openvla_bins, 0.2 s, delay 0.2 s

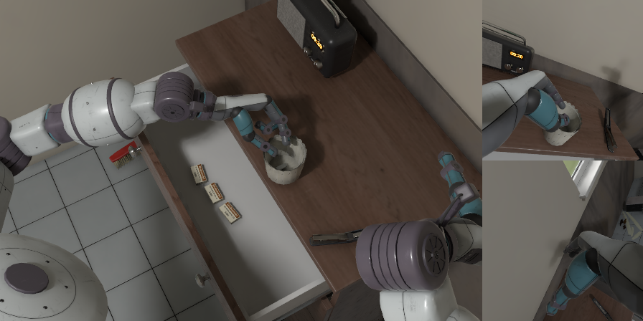R 358 45 856, 29 -57 77, 79 60 14, 119, tips 21 -14 152, 30 130 154, 6 130 155. L 82 -38 1293, 60 77 20, -74 63 -24, 6, tips 21 -40 153, 24 -76 155, 8 -55 89. Camera 2102, -3 -49 -87

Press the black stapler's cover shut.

128 128 128 128 128 128 255 128 128 128 128 128 128 128 128 128 130 127 122 128 128 130 29 128 130 128 128 126 128 128 128 128
